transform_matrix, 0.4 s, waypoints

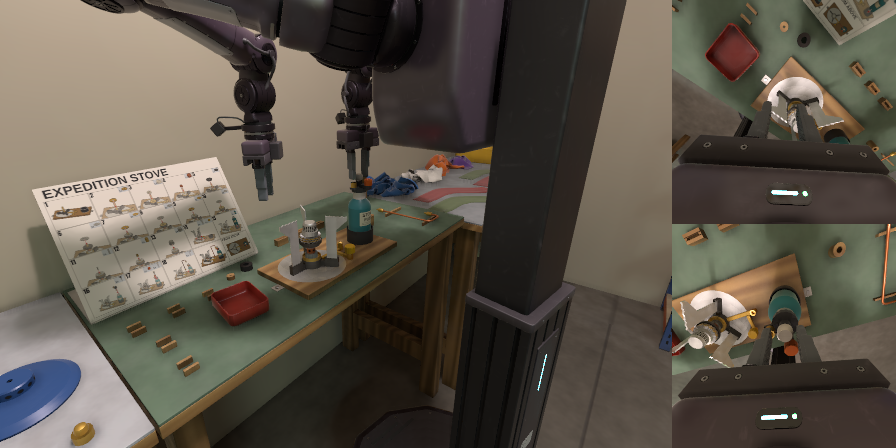R 381 -65 215, 0 0 -100, -5 -100 0, 33. L 374 223 222, 0 0 -100, 72 -69 0, 33. Base. Camera -323 558 434, 74 -57 -36, -62 -79 -4
right matrix: 0.999 -0.050 0.000 0.381 -0.050 -0.999 -0.001 -0.065 0.000 0.001 -1.000 0.215; gripper: 0.033
left matrix: 0.693 0.721 0.005 0.374 0.721 -0.693 0.000 0.223 0.003 0.004 -1.000 0.222; gripper: 0.033
base: 0.000 0.000 0.000

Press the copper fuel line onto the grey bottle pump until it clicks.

right matrix: 0.999 -0.050 0.005 0.381 -0.050 -0.999 -0.002 -0.066 0.005 0.002 -1.000 0.230
